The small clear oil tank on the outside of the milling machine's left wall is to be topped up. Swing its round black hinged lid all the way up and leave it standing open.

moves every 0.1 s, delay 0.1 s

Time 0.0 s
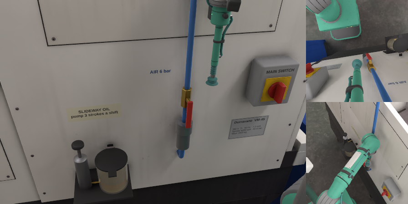C533 R536593411500600500401500483040e592531334

R501499500
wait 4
R496504491503500501500
R491509481507500502500
R488513475510500502500
R485516474511500502500
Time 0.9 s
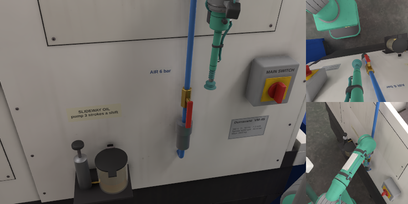C533 R534595406499600507401500483040e600533329

R483516476510500502500
R483516478509500503500
R483517480509500503500
R483517480509500503500
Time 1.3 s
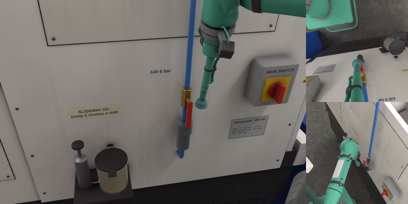C533 R526603396497597524401501483040e612536329

R482518481509500503500
R482518482509500503500
R481518483509499503500
R480519483510499503500
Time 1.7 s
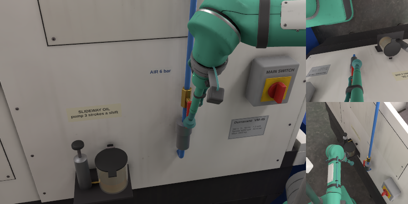C533 R517612386494591540401501483040e616536338

R478521482510500503500
R477522482510500503500
R474525482511500503500
R471528481513500503500
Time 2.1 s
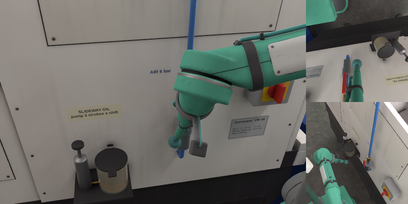C533 R506622378491583556401500483040e605535345

R468531481515500503500
R466533481515499504500
R466534484515499504500
R467533488514499504500
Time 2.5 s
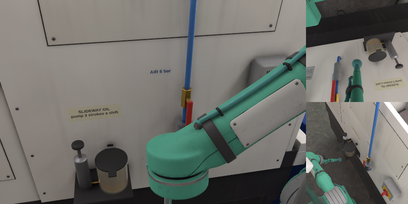C533 R491637370488566574401501483040e577535341

R467534493514499504500
R467535498515499504500
R469534505515499503500
R473530513513499503500
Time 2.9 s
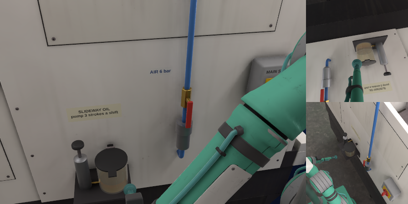C533 R478651368486550586401501483040e548546328

R480523519511499503500
R489515520509499503500
R496507516506499502500
R499502508
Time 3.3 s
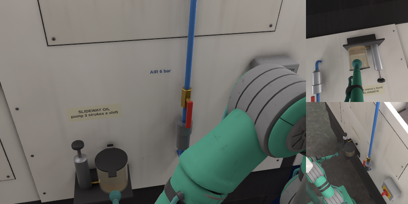C533 R470660375484535592401500483040e535556325

hold
R501499501
hold
hold
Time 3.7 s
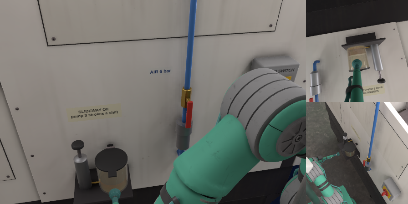C533 R470660376483534593402500482040e535556325

hold
R501498501
R502498502
Re519516507
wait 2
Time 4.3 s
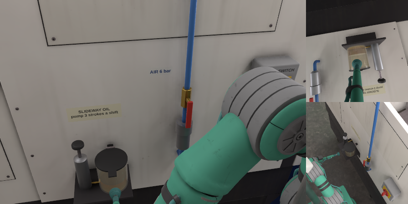C533 R470660377483534593402500482040e536555325

R498499509
R496499518
R496498523
R497495522
R498489515
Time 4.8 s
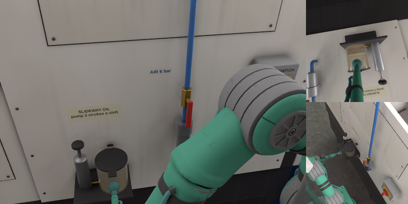C533 R468659385484534593402500483040e535555329

R499483508
R500477505
R500472508
R499469514
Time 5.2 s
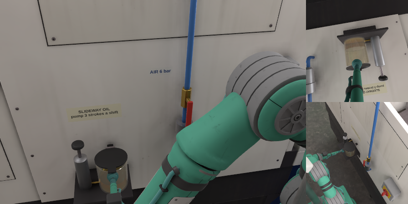C533 R468652388483534592402500482040e541550332

R498468519
R497471525
R496474530
R495480533
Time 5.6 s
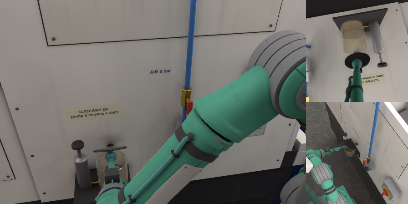C533 R466639397484534592402500482040e548545338

R494485533
R495491530
R496495526
R497498521
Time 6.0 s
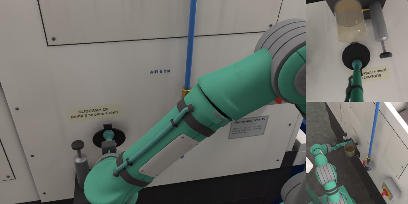C533 R464634410484534593402500483040e549544343

R498500516
R499500512
R500500509
hold
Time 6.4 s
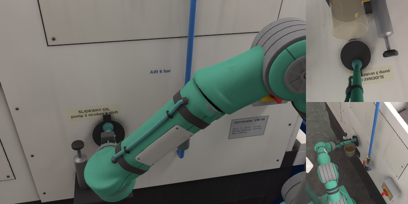C533 R463634417484534593402500483040e548545344

hold
hold
R503495491
R505491480
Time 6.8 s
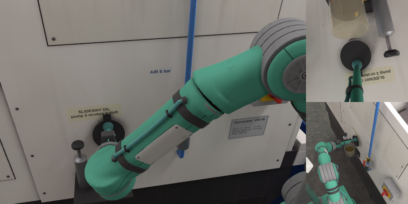C533 R463634417484534593402500482040e549544344

R507487468
R508485460
R509483457
R509484460
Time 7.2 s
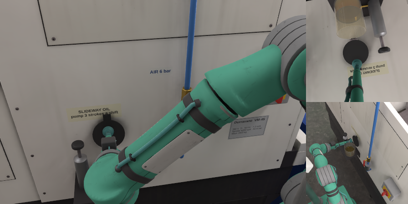C533 R466627399483534593402500482040e554542339

R507487468
R506491477
R504495489
hold
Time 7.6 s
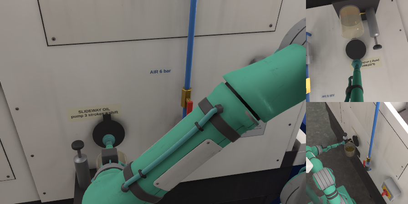C533 R468623389483534593402500482040e557541336

R500499501
hold
hold
hold
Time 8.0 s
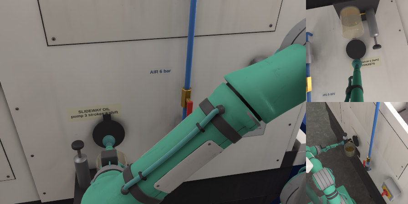C533 R468623389483534593402500482040e556541336

hold
hold
hold
hold
